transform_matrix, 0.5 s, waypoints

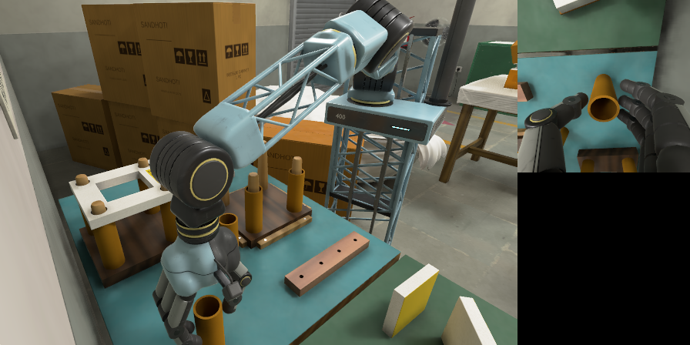R 963 67 997, 1 0 -100, 94 -34 0, 53, tips 0 -40 176, 30 36 178, 0 37 178, -30 37 178. Base. Camera 1185 343 1453, -70 -53 -47, -60 80 0
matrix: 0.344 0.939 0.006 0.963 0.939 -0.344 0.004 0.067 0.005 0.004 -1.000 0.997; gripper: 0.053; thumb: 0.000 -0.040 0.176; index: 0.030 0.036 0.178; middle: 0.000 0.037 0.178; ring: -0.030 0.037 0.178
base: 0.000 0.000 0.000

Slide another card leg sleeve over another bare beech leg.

matrix: 0.344 0.939 0.007 0.963 0.939 -0.344 0.003 0.067 0.006 0.006 -1.000 0.997; gripper: 0.029; thumb: 0.000 -0.030 0.174; index: 0.030 0.030 0.177; middle: 0.000 0.030 0.177; ring: -0.030 0.030 0.177
